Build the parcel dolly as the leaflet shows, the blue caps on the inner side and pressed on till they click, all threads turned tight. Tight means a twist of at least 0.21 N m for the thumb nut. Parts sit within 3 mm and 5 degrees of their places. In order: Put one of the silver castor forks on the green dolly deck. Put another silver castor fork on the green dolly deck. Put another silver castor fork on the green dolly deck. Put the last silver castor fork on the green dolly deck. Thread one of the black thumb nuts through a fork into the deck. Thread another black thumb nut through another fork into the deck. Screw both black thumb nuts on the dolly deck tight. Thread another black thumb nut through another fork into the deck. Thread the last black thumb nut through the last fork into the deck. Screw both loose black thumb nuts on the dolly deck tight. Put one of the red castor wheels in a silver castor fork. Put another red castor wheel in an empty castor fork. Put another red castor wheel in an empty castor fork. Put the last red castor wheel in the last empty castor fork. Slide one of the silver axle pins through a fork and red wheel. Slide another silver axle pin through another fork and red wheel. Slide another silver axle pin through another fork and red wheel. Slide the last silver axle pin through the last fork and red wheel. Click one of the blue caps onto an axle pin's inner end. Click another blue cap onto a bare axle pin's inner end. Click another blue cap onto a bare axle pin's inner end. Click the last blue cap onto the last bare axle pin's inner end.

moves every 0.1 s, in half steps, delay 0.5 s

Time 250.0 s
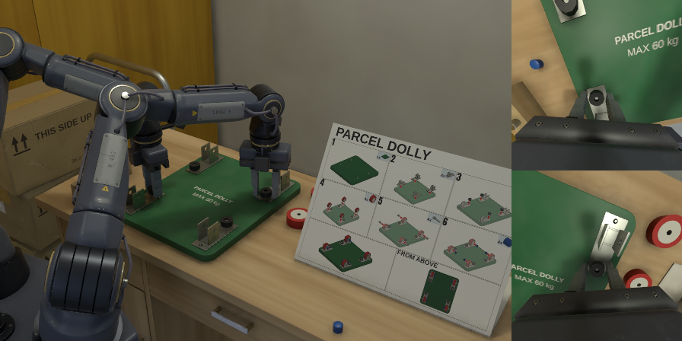C530 R503693553500600500600500493034e433623521 L437693558501600500565500424034e363610568

R501498498500392500500e517482483 L500498500500390500500e508488481
R498498499500392500500 L498498499500392500500
R498498499500392500500 L498500499500392500500
R498498499500390500500e519482482 L500498497500390500500
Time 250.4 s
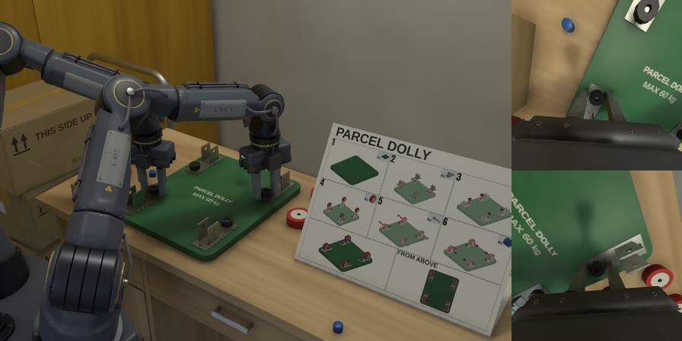C530 R503693553500600500576500565034e436618517 L437693558500600500600500491034e364605563

R500498497500392500500 L500498497500392500500
R498498499500390500500 L498498499500390500500
R498498499500392500500e521486481 L498500499500392500500
R498498499500392500500 L498500499500392500500
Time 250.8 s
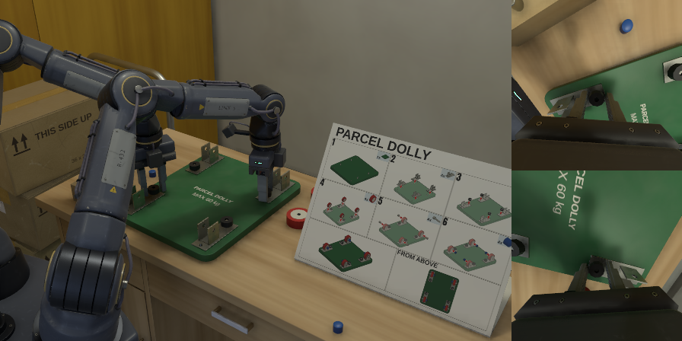C530 R503693553500600500508500600034e440613513 L437693559500600500577500564034e366602558

R498498499500392500500 L498498499500392500500
R501498498500392500500e523490480 L498498499500392500500
R498500499500390500500 L500498500500390500500
R498498499500390500500 L500500500500390500500
